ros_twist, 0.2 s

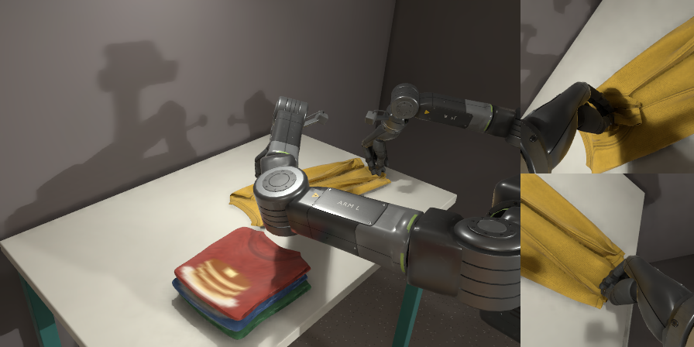R 614 -149 24, -30 0 -95, 95 0 -30, 0, tips 14 42 124, 22 49 125, 5 50 126, -13 48 122, -28 50 110. L 653 145 33, -31 0 -95, -95 0 31, 0, tips 16 -41 123, 21 -56 125, 4 -56 125, -13 -52 122, -28 -54 109. Base. Camera -184 723 629, 75 -46 -48, -51 -86 3

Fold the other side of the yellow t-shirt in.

right_twist: {linear: {x: -0.003, y: 0.003, z: 0.003}, angular: {x: 0.00, y: 0.00, z: 0.00}}
right_gripper: {position: 0.015}
right_thumb: {thumb_x: -0.010, thumb_y: -0.199, thumb_z: 0.060}
right_index: {index_x: 0.010, index_y: 0.142, index_z: 0.030}
right_middle: {middle_x: -0.005, middle_y: 0.117, middle_z: 0.020}
right_ring: {ring_x: -0.001, ring_y: 0.084, ring_z: -0.004}
right_little: {little_x: 0.004, little_y: 0.084, little_z: -0.004}
left_twist: {linear: {x: 0.002, y: 0.003, z: 0.004}, angular: {x: 0.00, y: 0.00, z: 0.00}}
left_gripper: {position: 0.025}
left_thumb: {thumb_x: -0.005, thumb_y: 0.086, thumb_z: 0.015}
left_index: {index_x: 0.000, index_y: -0.075, index_z: 0.009}
left_middle: {middle_x: 0.000, middle_y: -0.057, middle_z: 0.005}
left_ring: {ring_x: 0.000, ring_y: -0.069, ring_z: 0.001}
left_little: {little_x: 0.000, little_y: -0.054, little_z: 0.001}
cmd_vel: {linear: {x: 0.000, y: 0.000}, angular: {z: 0.00}}
